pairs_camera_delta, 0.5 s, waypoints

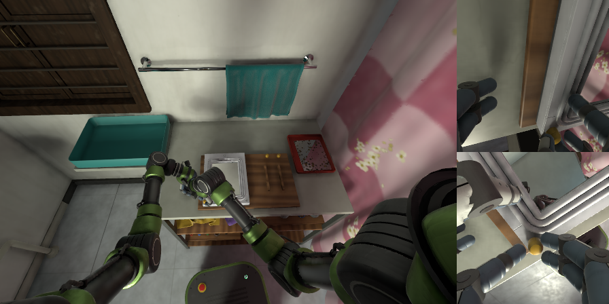R -106 209 856, 7 60 79, 89 32 -32, 16, tips 0 -16 145, 12 17 146, -12 16 146. L -140 176 910, 36 67 65, 93 -26 -25, 80, tips 0 49 146, 12 -48 146, -12 -48 147. Base. Head -11 54. Camera 1663, 0 -58 -81

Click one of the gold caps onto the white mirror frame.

R: position x=+0 y=+0 z=+0 rotation rx=-0.1 ry=+0.0 rz=+0.0 grip=-7 thumb thumb_x=+0 thumb_y=+2 thumb_z=+1 index index_x=+0 index_y=-5 index_z=+1 middle middle_x=+0 middle_y=-4 middle_z=+1 | L: position x=-2 y=+5 z=+5 rotation rx=-0.5 ry=-1.6 rz=+0.8 grip=-15 thumb thumb_x=+0 thumb_y=-13 thumb_z=+1 index index_x=+0 index_y=+0 index_z=+0 middle middle_x=+0 middle_y=+0 middle_z=+0 | base forward=+0 left=+0 turn_left=+0.0
